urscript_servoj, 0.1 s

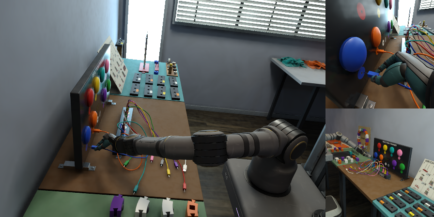R joints -27 83 -57 81 163 2 -25, 658 -201 81, 76 -2 -64, -3 -100 0, 2, tips 14 29 105, 13 49 106, 5 37 55. Torso joints 588. Base. Camera 477 619 734, -6 -88 -48, -99 1 12
servoj([-0.4634, 1.4451, -0.9995, 1.4203, 2.8486, 0.0408, -0.4421])
rq_move(249)
set_thumb([0.014, 0.029, 0.105])
set_index([0.013, 0.049, 0.106])
set_middle([0.005, 0.037, 0.055])
set_torso([0.588])
set_base([0.000, 0.000, 0.0000])

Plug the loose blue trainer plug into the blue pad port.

servoj([-0.4453, 1.4142, -0.9710, 1.4155, 2.8198, 0.0308, -0.4660])
rq_move(254)
set_thumb([0.014, 0.034, 0.103])
set_index([0.014, 0.043, 0.104])
